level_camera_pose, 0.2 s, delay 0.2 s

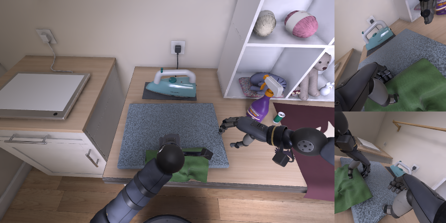R 220 504 297, -37 92 13, -58 -34 74, 43, tips 14 18 124, 21 76 125, 4 76 125, -13 77 122, -27 79 110. L 31 585 279, 5 100 2, 3 2 -100, 45, tips 15 -15 125, 21 -75 125, 4 -75 125, -13 -75 121, -28 -91 109. Base. Head 0 50. Camera 1368, 0 77 64, 100 0 0
R555626324463592513442466574043t500500500i500500500m500500500r500500500l500500500 L508646320505600502503502400045t500500500i500500500m500500500r500500500l500500500 B500500500 E500500

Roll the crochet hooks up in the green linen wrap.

Ri500499500l500499500 L508646321505600498503498400035t500493500i500503500m500504500r500503500 E500499
